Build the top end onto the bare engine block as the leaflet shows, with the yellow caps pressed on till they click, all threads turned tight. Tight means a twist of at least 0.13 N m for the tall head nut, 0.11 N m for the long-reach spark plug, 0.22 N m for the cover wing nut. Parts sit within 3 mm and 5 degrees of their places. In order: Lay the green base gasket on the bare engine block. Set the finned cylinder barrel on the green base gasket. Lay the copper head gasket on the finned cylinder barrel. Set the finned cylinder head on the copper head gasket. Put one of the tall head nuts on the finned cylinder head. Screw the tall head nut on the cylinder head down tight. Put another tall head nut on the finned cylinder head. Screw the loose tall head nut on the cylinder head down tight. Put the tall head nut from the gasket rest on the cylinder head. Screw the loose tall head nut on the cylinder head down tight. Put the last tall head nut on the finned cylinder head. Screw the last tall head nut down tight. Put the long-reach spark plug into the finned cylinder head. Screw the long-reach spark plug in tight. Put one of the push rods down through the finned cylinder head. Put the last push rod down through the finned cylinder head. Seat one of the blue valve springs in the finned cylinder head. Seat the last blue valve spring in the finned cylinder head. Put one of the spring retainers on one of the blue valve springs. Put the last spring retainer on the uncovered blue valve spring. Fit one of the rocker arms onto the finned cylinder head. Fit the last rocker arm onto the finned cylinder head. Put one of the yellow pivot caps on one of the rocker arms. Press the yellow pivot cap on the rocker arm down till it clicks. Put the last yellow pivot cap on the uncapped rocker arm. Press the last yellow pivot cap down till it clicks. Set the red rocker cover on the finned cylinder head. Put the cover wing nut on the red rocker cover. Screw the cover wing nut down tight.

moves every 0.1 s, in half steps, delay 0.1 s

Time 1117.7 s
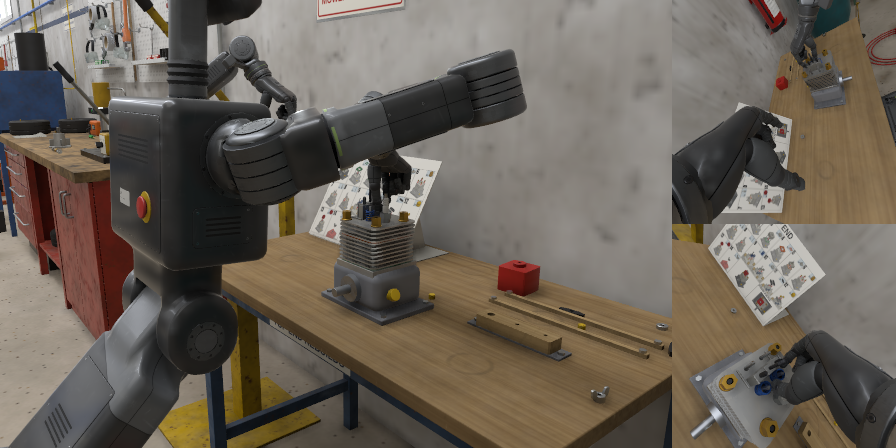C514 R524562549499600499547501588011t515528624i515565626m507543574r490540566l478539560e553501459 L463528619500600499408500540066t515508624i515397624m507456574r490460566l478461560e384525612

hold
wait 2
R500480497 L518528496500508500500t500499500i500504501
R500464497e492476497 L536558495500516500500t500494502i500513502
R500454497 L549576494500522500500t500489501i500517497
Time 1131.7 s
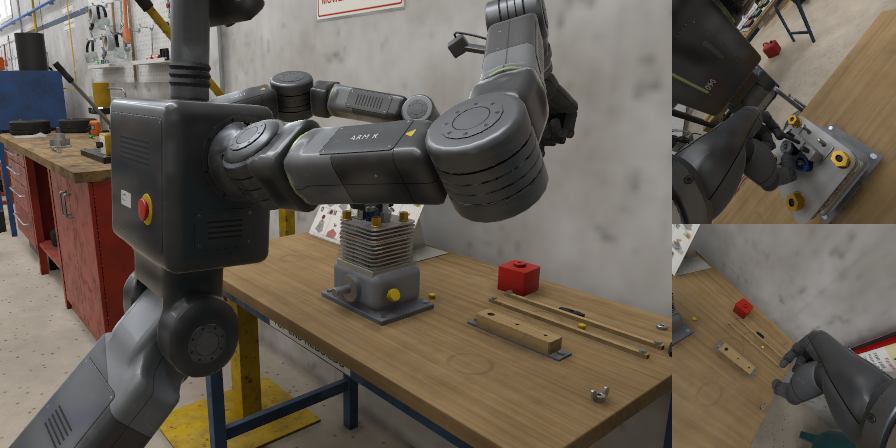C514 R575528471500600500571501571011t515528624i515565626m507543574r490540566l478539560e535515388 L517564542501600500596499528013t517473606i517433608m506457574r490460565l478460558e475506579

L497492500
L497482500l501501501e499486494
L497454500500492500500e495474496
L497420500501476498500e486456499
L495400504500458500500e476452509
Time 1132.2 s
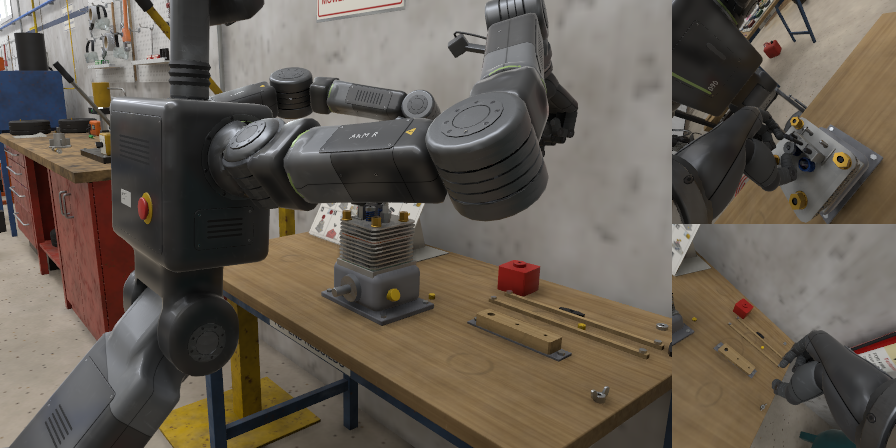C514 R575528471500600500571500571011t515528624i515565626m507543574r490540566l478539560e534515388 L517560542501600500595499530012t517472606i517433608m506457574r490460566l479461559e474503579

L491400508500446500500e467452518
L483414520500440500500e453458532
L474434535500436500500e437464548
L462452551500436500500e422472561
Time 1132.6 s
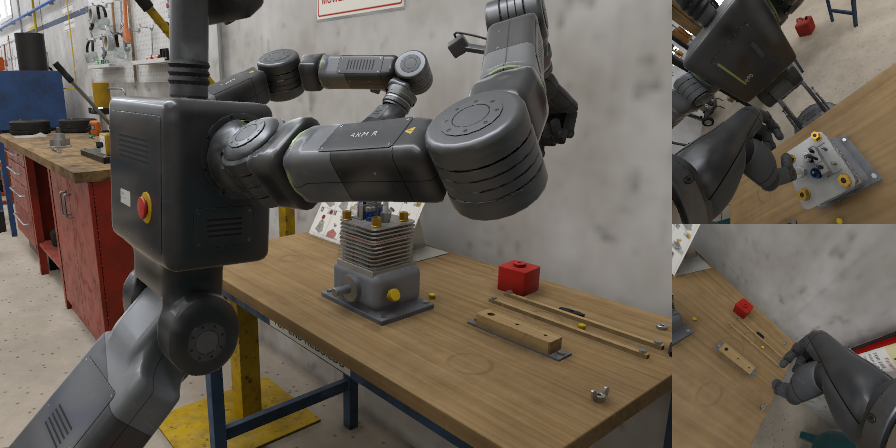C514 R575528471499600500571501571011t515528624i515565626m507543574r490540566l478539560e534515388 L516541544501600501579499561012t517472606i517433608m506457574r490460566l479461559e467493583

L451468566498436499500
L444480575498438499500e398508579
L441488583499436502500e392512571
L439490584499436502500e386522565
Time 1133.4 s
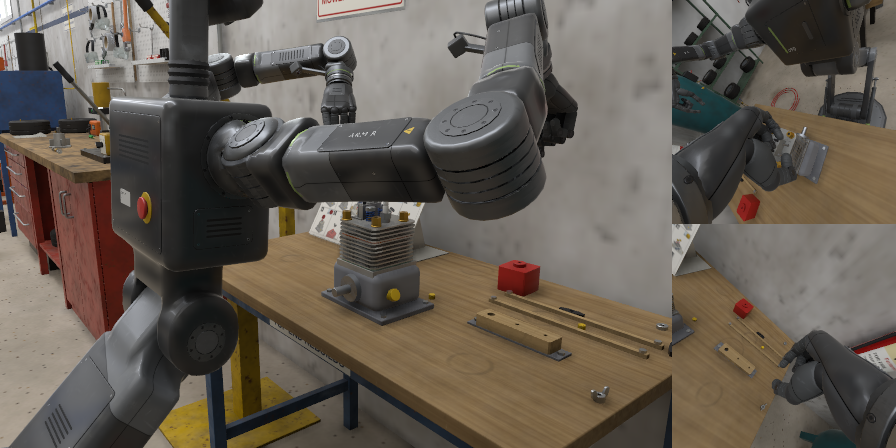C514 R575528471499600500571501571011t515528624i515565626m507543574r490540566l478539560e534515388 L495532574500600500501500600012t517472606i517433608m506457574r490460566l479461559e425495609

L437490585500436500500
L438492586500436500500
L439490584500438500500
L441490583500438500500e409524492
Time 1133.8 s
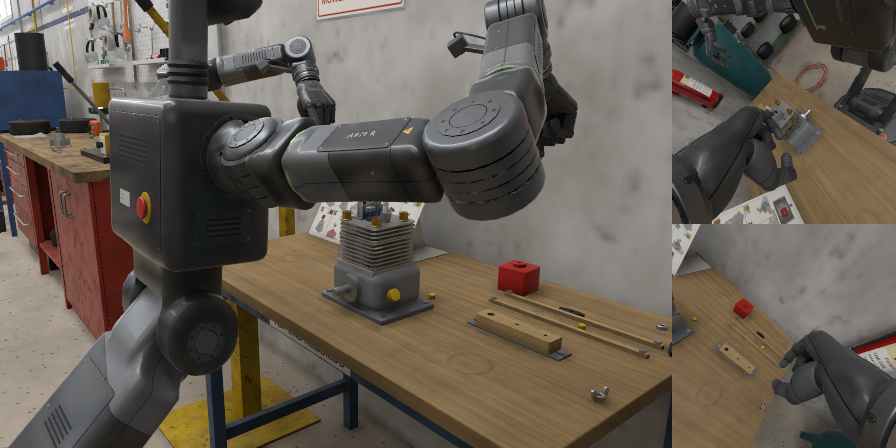C514 R574528471500600500571501571011t515528624i515565626m507543574r490540566l478539560e534515388 L483530591500600500457500590012t517472606i517433608m506457574r490460566l479461559e401499612

L439490584502438501500
L443490580502440501500
L446490575502444501500
L457492560500454500500
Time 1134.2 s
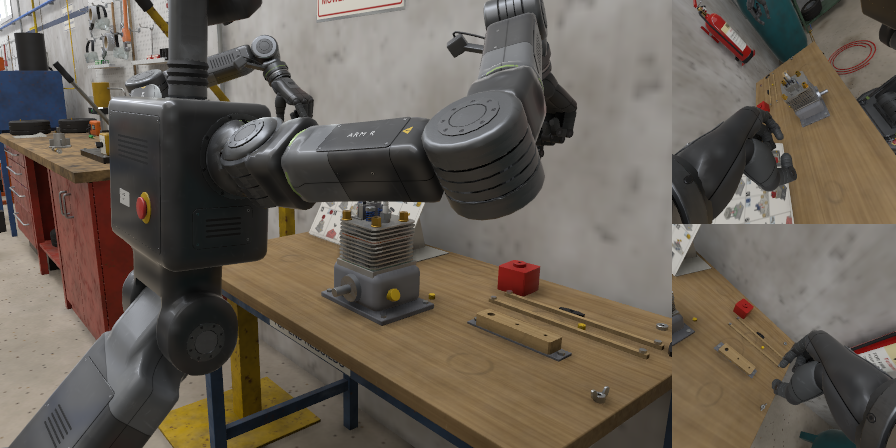C514 R574528471500600500571500571011t515528624i515565626m507543574r490540566l478539560e534515388 L471529608500600500422500563012t517472606i517433608m506457574r490460566l479461559e384505610

L467494548500464500500
L480496530502478501500
L492498514502490501500
hold
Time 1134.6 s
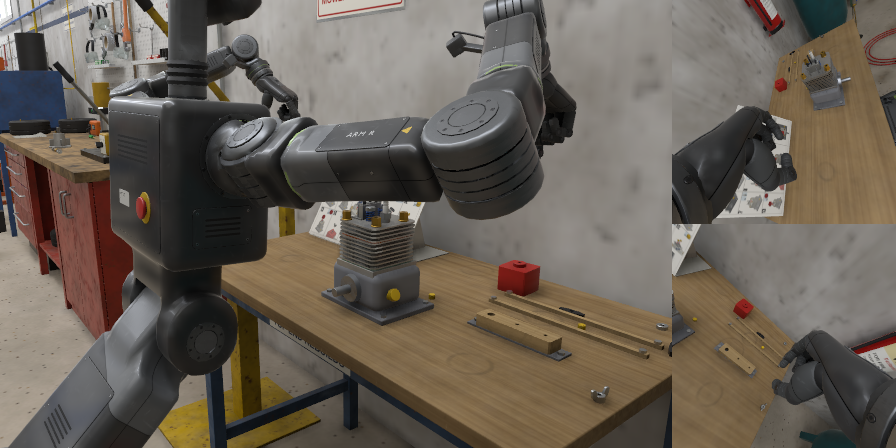C514 R574527471500600500571500571011t515528624i515565626m507543574r490540566l478539560e534515388 L464528618500600500408500540012t517472606i517433608m506457574r490460566l479461559e377509608

hold
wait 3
L501500498
hold
hold
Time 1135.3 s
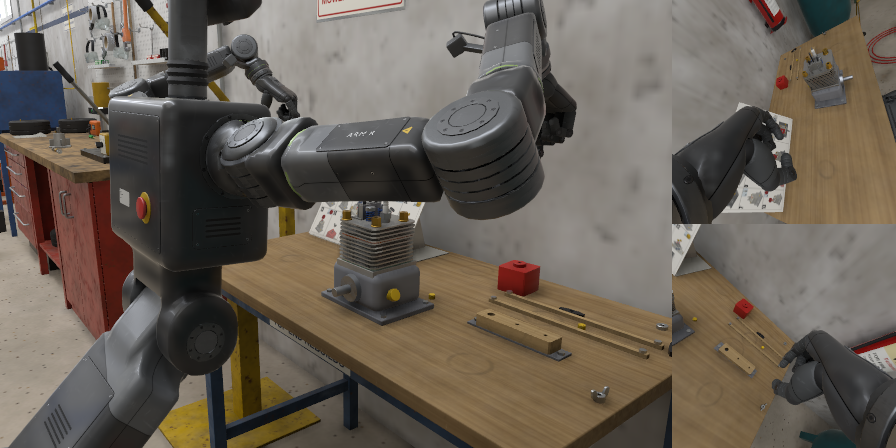C514 R574528471500600500571500571011t515528624i515565626m507543574r490540566l478539560e534515388 L464528619500600500408500539012t517472606i517433608m506457574r490460566l479461559e376509608

L501498498
hold
hold
B500499504
B499497514
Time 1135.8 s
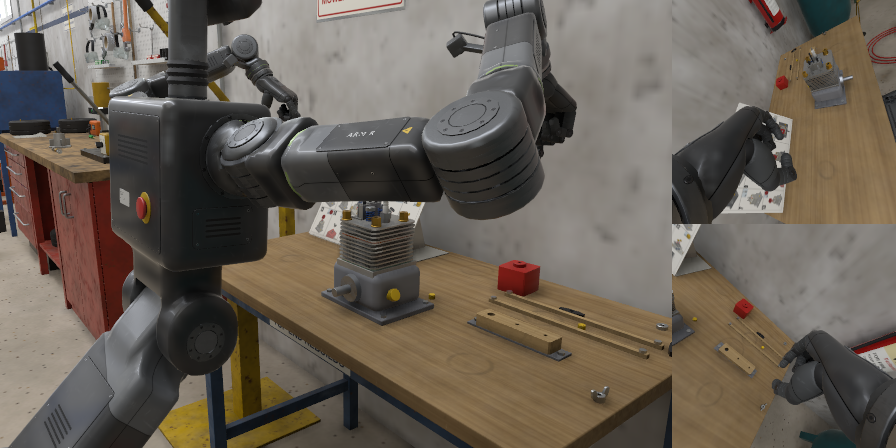C514 R574528471500600500571500571011t515528624i515565626m507543574r490540566l478539560e535515388 L464528618500600500408499539012t517472606i517433608m506457574r490460566l479461559e376509608

B498493529
B497489545
B497486557
B496484565
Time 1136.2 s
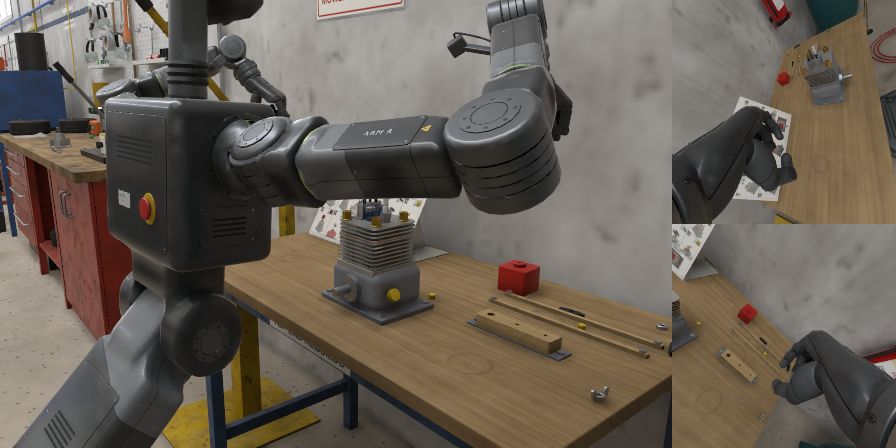C514 R576527479500600500565500576011t515528624i515565626m507543574r490540566l478539560e542515393 L454528618499600500405500532012t517472606i517433608m506457574r490460566l479461559e368509600

B496482571
B496482574
B496483571
B496484566
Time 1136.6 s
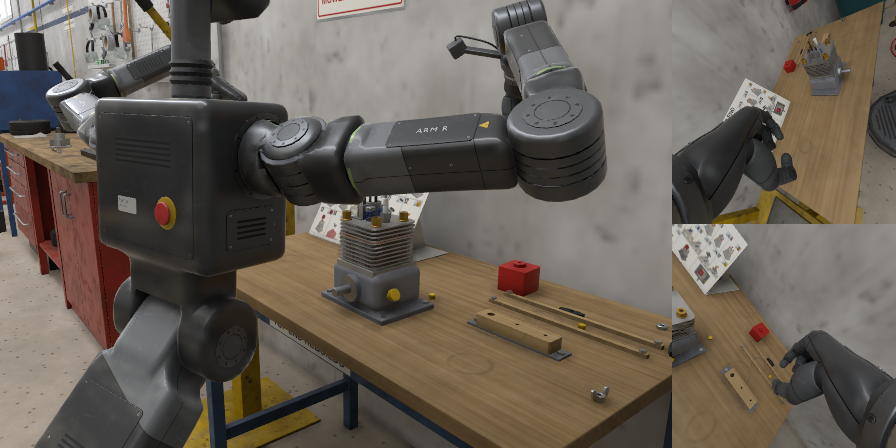C514 R577527501500600500548500588011t515528624i515565626m507543574r490540566l478539560e562515410 L430528612500600500401500512012t517472606i517433608m506457574r490460566l479461559e350509578

B497486557
B498489544
B498493529
B499496514
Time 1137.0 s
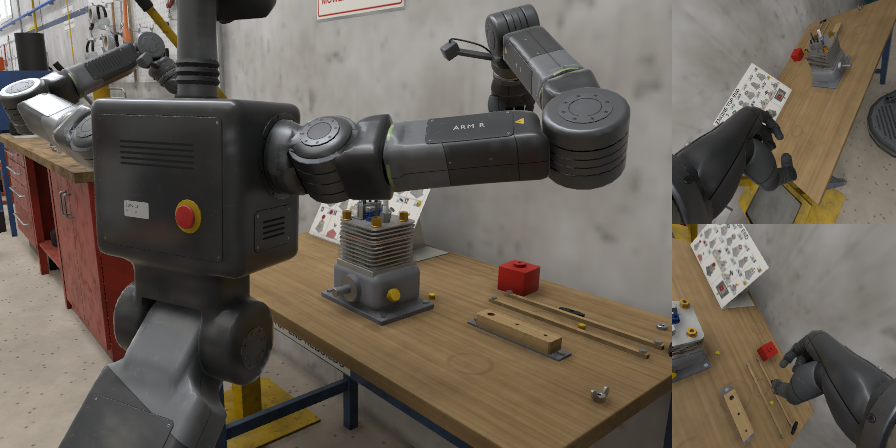C514 R575528519500600500533500595011t515528624i515565626m507543574r490540566l478539560e575515427 L412527604500600500400500495012t517472606i517433608m506457574r490460566l479461559e337509556

hold
hold
hold
hold
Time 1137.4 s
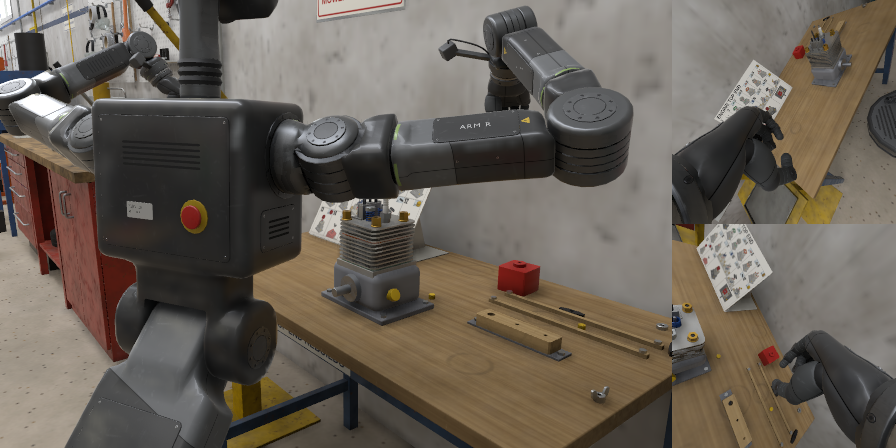C514 R575528522500600499530501595011t515528624i515565626m507543574r490540566l478539560e577515430 L409528602500600500400500493012t517472606i517433608m506457574r490460566l479461559e336509553

hold
hold
Rt500497501i500504500
Rt500486503i499516502
Rt500472502i499530501
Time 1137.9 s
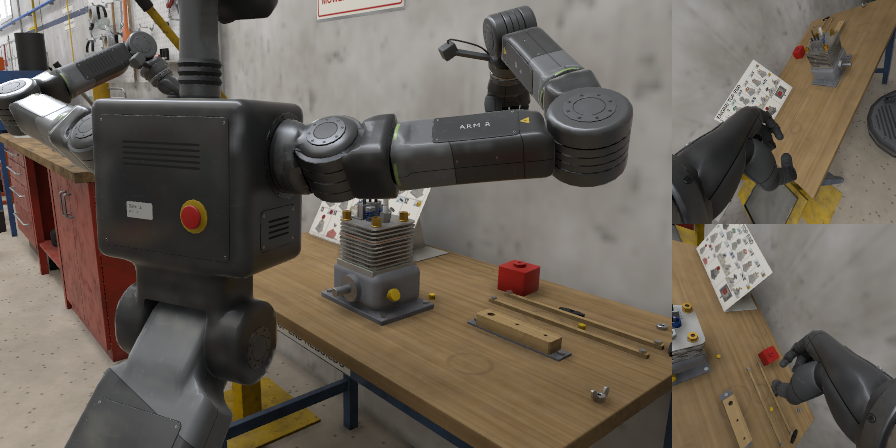C514 R575528522500600500530500595014t515527625i515567626m507543574r490540566l478539560e577515430 L409528602500600500400500493012t517472606i517433608m506457574r490460566l479461559e336509553

Rt500466498i500534497
Rt500473496i501524496
hold
hold
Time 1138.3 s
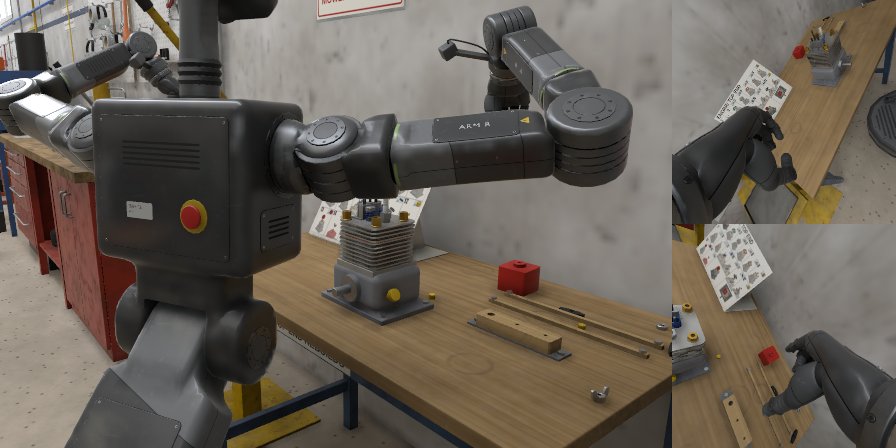C514 R575528522500600500530500595067t515491624i515603625m507543574r490540566l478539560e577515430 L409528602500600500400499493012t517472606i517433608m506457574r490460566l479461559e336509553

hold
hold
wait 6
Re504512507 Le500498500
hold
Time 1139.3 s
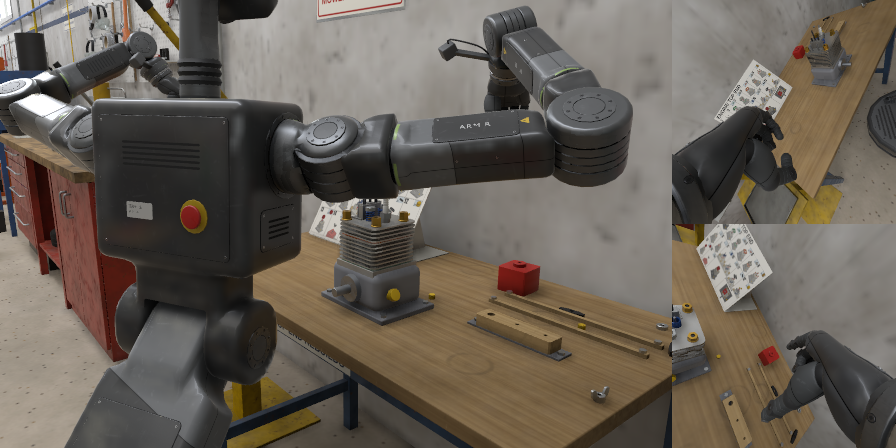C514 R575527522500600500530500595072t515488623i515606624m507543574r490540566l478539560e577516430 L409528602499600500400499493012t517472606i517433608m506457574r490460566l479461559e336509553

Re505516511 Le500498500
hold
Re505516511 Le498500501
hold
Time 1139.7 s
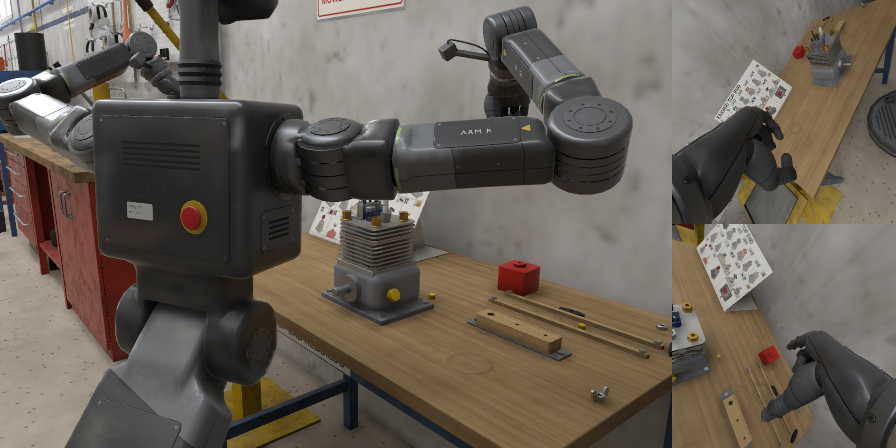C514 R575528522500600499530501595072t515488623i515606624m507543574r490540566l478539560e578518431 L409528602499600500400499493012t517472606i517433608m506457574r490460566l479461559e336509553

Re503518512 Le500498500
Re503520514
Re505522515 Le501502502
Re503522516
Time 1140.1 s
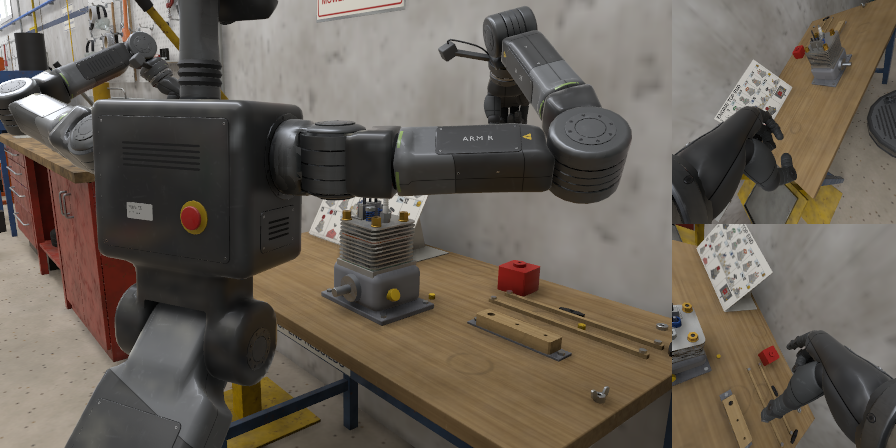C514 R575528522500600500530501595072t515488623i515606624m507543574r490540566l478539560e579521434 L409528602500600500400500493012t517472606i517433608m506457574r490460566l479461559e336509553

Re503524516
Re504528522
Re504530527
Re503532530
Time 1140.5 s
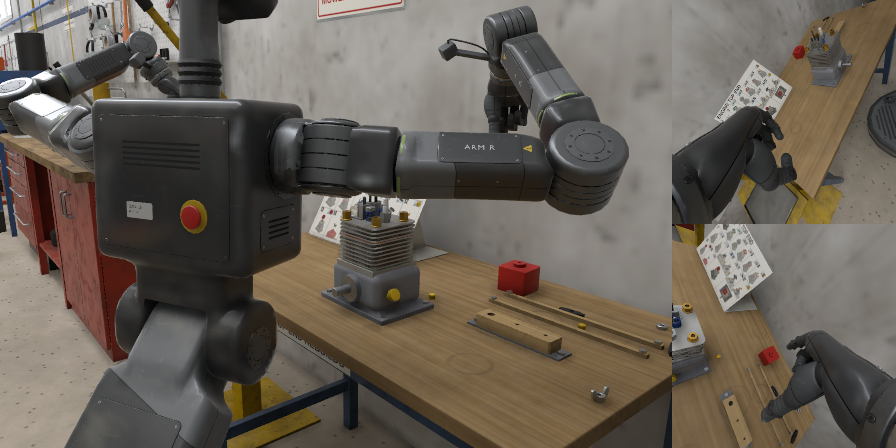C514 R575528522500600500530500595072t515488623i515606624m507543574r490540566l478539560e580526437 L409528602500600500400500493012t517472606i517433608m506457574r490460566l479461559e336509553

Re503538538
Re501542544
Re499548554
Re497548562
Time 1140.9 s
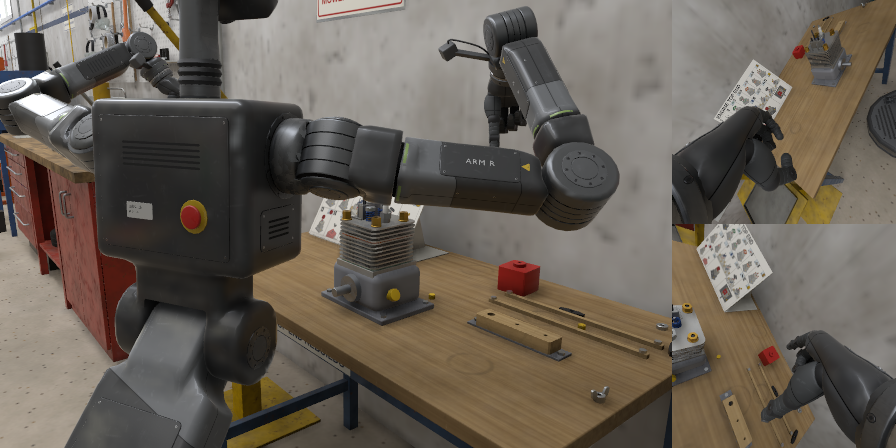C514 R575528522500600500530500595072t515488623i515606624m507543574r490540566l478539560e580534444 L409528602499600500400499493012t517472606i517433608m506457574r490460566l479461559e336509553

Re493548568
Re493532550
hold
hold
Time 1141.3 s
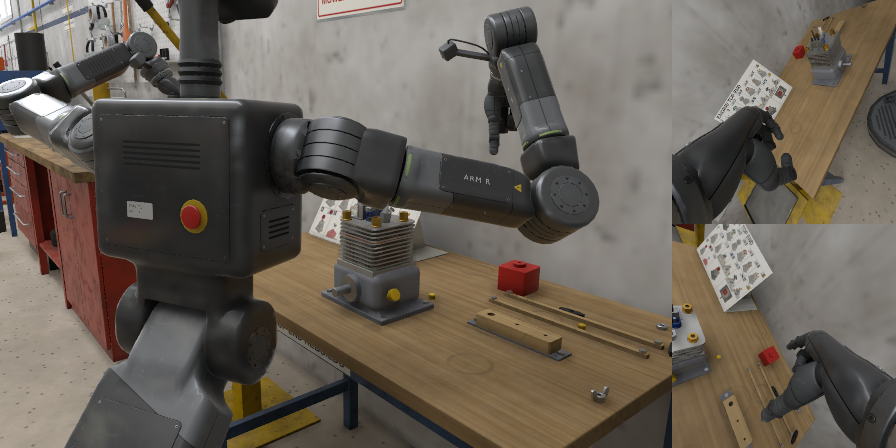C514 R575528522500600500530500595072t515488623i515606624m507543574r490540566l478539560e579543456 L409528603500600500400500493012t517472606i517433608m506457574r490460566l479461559e336509553

hold
hold
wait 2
R530526494500510500500t500505502i500489502e501496446
R561554488500518500500t500511501i500483500e498484392
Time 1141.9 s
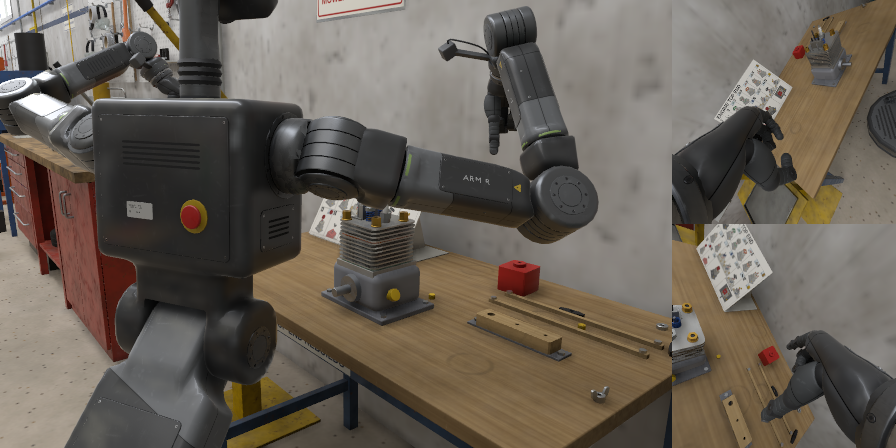C514 R576529522500600499532501595070t515489623i515603624m507543574r490540566l478539560e579543453 L409528603500600500400500493012t517472606i517433608m506457574r490460566l479461559e336509553

R578568482500524500500t500511501i500484497e494468369
R576566483502524499500t500512500i500488489e489472399
R577568485502524499500i500489484
R576568487502522499500i501490487
